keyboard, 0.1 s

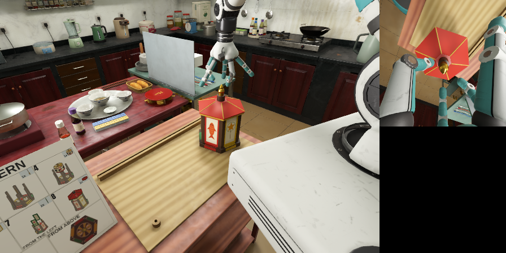R 123 321 809, 0 100 1, -38 -1 93, 67, tips 0 -41 146, 112 -36 130, 25 34 146, -24 33 147, -113 -37 129. Base. Camera 642, -2 56 83, 100 3 0

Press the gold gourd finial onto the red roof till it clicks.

> d5 r10 s15 z20 thumb 0 -4 0 middle 2 3 0 ring -2 3 0
